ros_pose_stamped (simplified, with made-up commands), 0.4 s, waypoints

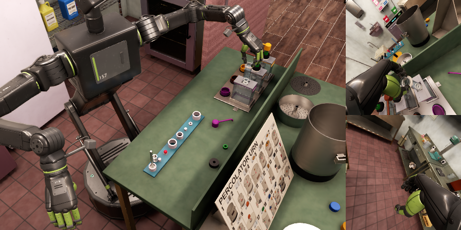R 541 -396 264, 1 0 -100, 93 -37 1, 50, tips 15 14 124, 21 79 125, 4 80 125, -12 80 122, -27 82 109. L 377 536 244, 2 2 -100, -95 -30 -3, 23, tips 16 -28 124, 24 -65 125, 7 -65 125, -10 -43 56, -21 -41 51. Base. Camera 1016 -423 1066, -54 43 -73, 63 78 -1
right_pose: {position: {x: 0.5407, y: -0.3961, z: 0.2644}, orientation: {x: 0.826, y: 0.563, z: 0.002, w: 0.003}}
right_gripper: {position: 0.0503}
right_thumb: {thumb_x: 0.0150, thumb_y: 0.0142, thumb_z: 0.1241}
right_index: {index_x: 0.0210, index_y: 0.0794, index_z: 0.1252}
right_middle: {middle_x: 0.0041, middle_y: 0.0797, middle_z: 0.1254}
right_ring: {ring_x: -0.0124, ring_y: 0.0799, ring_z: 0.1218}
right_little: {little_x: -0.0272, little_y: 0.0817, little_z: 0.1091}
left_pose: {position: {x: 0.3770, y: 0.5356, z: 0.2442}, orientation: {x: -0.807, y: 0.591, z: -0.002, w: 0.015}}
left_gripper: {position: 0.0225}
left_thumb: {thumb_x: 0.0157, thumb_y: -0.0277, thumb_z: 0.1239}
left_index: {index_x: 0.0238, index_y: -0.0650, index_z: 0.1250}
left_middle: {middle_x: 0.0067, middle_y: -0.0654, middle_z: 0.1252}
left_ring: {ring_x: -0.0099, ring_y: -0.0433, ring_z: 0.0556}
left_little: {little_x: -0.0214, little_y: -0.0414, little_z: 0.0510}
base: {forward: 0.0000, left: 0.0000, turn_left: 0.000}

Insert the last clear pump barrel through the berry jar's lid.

right_pose: {position: {x: 0.5407, y: -0.3959, z: 0.2646}, orientation: {x: 0.826, y: 0.563, z: 0.002, w: 0.003}}
right_gripper: {position: 0.0506}
right_thumb: {thumb_x: 0.0151, thumb_y: 0.0148, thumb_z: 0.1245}
right_index: {index_x: 0.0209, index_y: 0.0797, index_z: 0.1252}
right_middle: {middle_x: 0.0040, middle_y: 0.0795, middle_z: 0.1254}
right_ring: {ring_x: -0.0125, ring_y: 0.0806, ring_z: 0.1217}
right_little: {little_x: -0.0271, little_y: 0.0818, little_z: 0.1091}
left_pose: {position: {x: 0.3765, y: 0.5359, z: 0.2058}, orientation: {x: -0.807, y: 0.591, z: -0.002, w: 0.015}}
left_gripper: {position: 0.0076}
left_thumb: {thumb_x: 0.0166, thumb_y: -0.0376, thumb_z: 0.1216}
left_index: {index_x: 0.0229, index_y: -0.0616, index_z: 0.1241}
left_middle: {middle_x: 0.0060, middle_y: -0.0589, middle_z: 0.1227}
left_ring: {ring_x: -0.0101, ring_y: -0.0436, ring_z: 0.0553}
left_little: {little_x: -0.0209, little_y: -0.0414, little_z: 0.0510}
base: {forward: 0.0001, left: -0.0001, turn_left: 0.000}
